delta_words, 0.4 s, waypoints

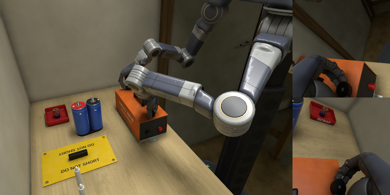R -80 487 916, 1 100 -1, -99 1 16, 24, tips 14 28 124, 24 66 125, 6 66 124, -10 43 56, -22 42 51. L 34 486 686, 0 100 0, -34 0 -94, 23, tips 15 -28 123, 23 -66 125, 6 -66 125, -10 -43 56, -22 -42 51. Base. Camera 611, 1 51 86, 100 -3 0

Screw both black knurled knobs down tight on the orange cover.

R left 1 up 1 near 1 tipaway 1 cw 24 tipleft 1 close 15t504522493i498489497m500492497r500500500l500500500 L away 1 cw 23 close 14t502479493i499511497m500511496r500500500l501501501 B500500500
